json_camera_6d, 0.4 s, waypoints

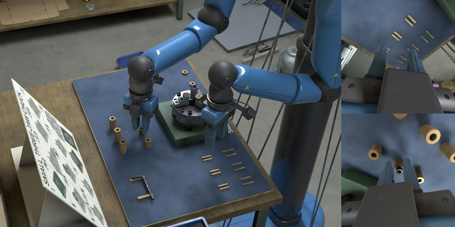R -92 41 1755, -4 75 66, -91 -30 29, 22. L 125 68 1598, -4 75 66, 63 -50 59, 40. Base. Camera 1250, 4 -75 -66
{"right": {"position": [-0.092, 0.041, 1.755], "rotation": [-0.410, 0.594, -0.692, -0.912, -0.296, 0.285], "gripper": 0.022}, "left": {"position": [0.125, 0.068, 1.598], "rotation": [-0.773, -0.442, 0.455, 0.633, -0.496, 0.595], "gripper": 0.040}, "base": [0.000, 0.000, 0.000]}

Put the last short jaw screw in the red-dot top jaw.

{"right": {"position": [-0.092, 0.042, 1.756], "rotation": [-0.409, 0.593, -0.693, -0.912, -0.296, 0.285], "gripper": 0.000}, "left": {"position": [0.125, 0.068, 1.598], "rotation": [-0.773, -0.442, 0.455, 0.633, -0.496, 0.594], "gripper": 0.040}, "base": [0.000, 0.000, 0.000]}
